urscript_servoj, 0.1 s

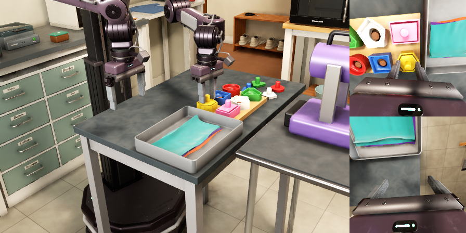R joints 65 47 -91 101 -74 -20 126, 417 -197 135, 0 0 -100, 26 -97 0, 110. L joints 10 -2 -13 80 -47 -89 65, 458 81 67, 0 0 -100, 9 -100 0, 40. Torso joints 907. Base. Camera 1307 -673 570, -72 52 -45, 60 80 -5
servoj([1.1374, 0.8208, -1.5913, 1.7614, -1.2830, -0.3513, 2.2042]) # right
rq_move(1) # right
servoj([0.1662, -0.0306, -0.2263, 1.3974, -0.8161, -1.5571, 1.1346]) # left
rq_move(162) # left
set_torso([0.907])
set_base([0.000, 0.000, 0.0000])

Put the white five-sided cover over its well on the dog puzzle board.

servoj([0.1559, -0.0613, -0.1909, 1.4354, -0.8314, -1.6079, 1.1191]) # left
set_base([0.000, 0.000, 0.0004])
